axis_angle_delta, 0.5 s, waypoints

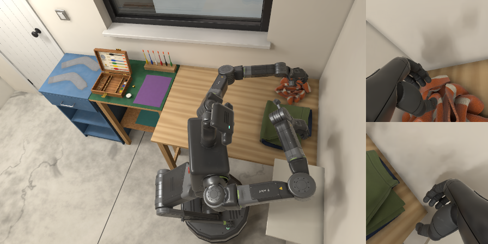R 443 92 242, 1 0 -100, 100 5 1, 44, tips 14 18 124, 21 76 126, 4 76 125, -13 77 122, -28 78 110. L 615 512 103, 24 5 -97, -95 -20 -25, 32, tips 15 -24 124, 21 -70 125, 4 -70 125, -12 -71 122, -28 -73 109. Base. Camera 42 -530 1401, -11 55 -83, 99 -3 -15

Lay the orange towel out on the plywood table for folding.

right position: 0.0 0.0 0.0; gripper: 4.4; thumb: 0.0 0.0 0.0; index: 0.0 0.0 0.0; middle: 0.0 0.0 0.0; ring: 0.0 0.0 0.0; little: 0.0 0.0 0.0
left position: 3.5 -0.8 -1.6; rotation: 0.04 -0.12 -0.99 6.1; gripper: 3.0; thumb: 0.0 -0.1 0.0; index: 0.0 0.1 0.0; middle: 0.0 0.1 0.0; ring: 0.0 0.1 0.0; little: 0.0 0.1 0.0
base: 0.0 0.0 0.0
